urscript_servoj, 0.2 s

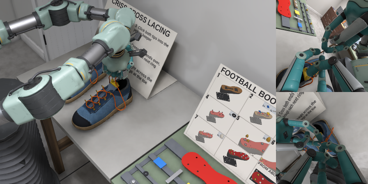R joints 116 11 -103 62 -79 93 -42, 585 21 214, 3 36 -93, -46 -82 -34, 11, tips 0 28 102, 5 3 144, -6 4 144. L joints 96 28 -92 57 -47 91 -121, 589 42 202, -20 -91 -37, -30 -30 90, 21, tips 0 -28 101, 12 -7 146, -12 -7 146. Torso joints 199. Base. Camera 533 -887 1000, 10 71 -70, 99 -14 0
servoj([2.0255, 0.1895, -1.8009, 1.0786, -1.3843, 1.6242, -0.7247]) # right
rq_move(235) # right
set_thumb([0.000, 0.028, 0.102]) # right
set_index([0.005, 0.003, 0.144]) # right
set_middle([-0.006, 0.004, 0.144]) # right
servoj([1.6683, 0.4920, -1.6046, 0.9968, -0.8136, 1.5852, -2.1118]) # left
rq_move(218) # left
set_thumb([0.000, -0.028, 0.101]) # left
set_index([0.012, -0.007, 0.146]) # left
set_middle([-0.012, -0.007, 0.146]) # left
set_torso([0.199])
set_base([0.000, 0.000, 0.0000])

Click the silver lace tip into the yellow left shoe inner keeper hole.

rq_move(220) # right
set_thumb([0.000, 0.028, 0.101]) # right
set_index([-0.014, 0.003, 0.133]) # right
set_middle([0.010, -0.001, 0.135]) # right
servoj([1.6825, 0.4980, -1.6128, 1.0171, -0.8241, 1.5636, -2.0884]) # left
rq_move(217) # left
set_thumb([0.000, -0.028, 0.102]) # left
set_index([0.012, -0.007, 0.147]) # left
set_base([0.000, 0.000, -0.0005])
